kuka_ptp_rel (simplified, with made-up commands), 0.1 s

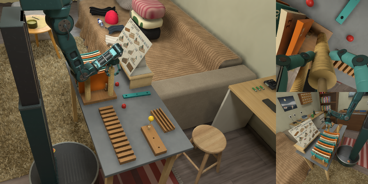R joints -19 9 107 41 -101 117, 395 210 987, -1 -1 -100, 9 -100 1, 32, tips 0 -24 151, 22 13 151, -20 12 152. Torso joints 832. Base. Camera 27 -1074 2014, 31 68 -66, 94 -32 11

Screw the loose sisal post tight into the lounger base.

PTP_REL {A1 -1.57, A2 -1.81, A3 2.30, A4 -6.12, A5 5.48, A6 10.22}
GRIP(17.6)
